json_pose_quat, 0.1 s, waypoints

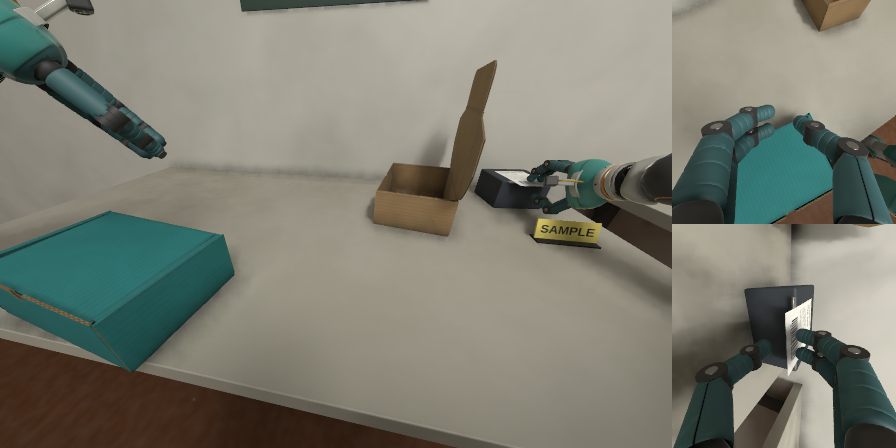R 693 -472 872, 91 -6 -41, 41 -2 91, 26, tips 0 -22 145, 12 21 147, -12 21 146. L 493 236 1006, 40 -41 -82, -72 -69 -1, 20, tips 0 19 145, 12 -18 147, -12 -18 147. Base. Head 0 30. Camera 199 0 1060, 87 0 -50, 0 -100 0
{"right": {"position": [0.693, -0.472, 0.872], "rotation": [0.399, 0.611, 0.574, 0.371], "gripper": 0.026, "thumb": [0.000, -0.022, 0.145], "index": [0.012, 0.021, 0.147], "middle": [-0.012, 0.021, 0.146]}, "left": {"position": [0.493, 0.236, 1.006], "rotation": [0.115, 0.876, -0.375, 0.279], "gripper": 0.020, "thumb": [0.000, 0.019, 0.145], "index": [0.012, -0.018, 0.147], "middle": [-0.012, -0.018, 0.147]}, "base": [0.000, 0.000, 0.000], "head": [-0.001, 0.525]}

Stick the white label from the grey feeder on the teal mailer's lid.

{"right": {"position": [0.694, -0.472, 0.873], "rotation": [0.401, 0.608, 0.578, 0.369], "gripper": 0.022, "thumb": [0.000, -0.019, 0.145], "index": [0.012, 0.016, 0.146], "middle": [-0.012, 0.017, 0.146]}, "left": {"position": [0.494, 0.236, 1.006], "thumb": [0.000, 0.019, 0.146]}, "head": [-0.014, 0.522]}
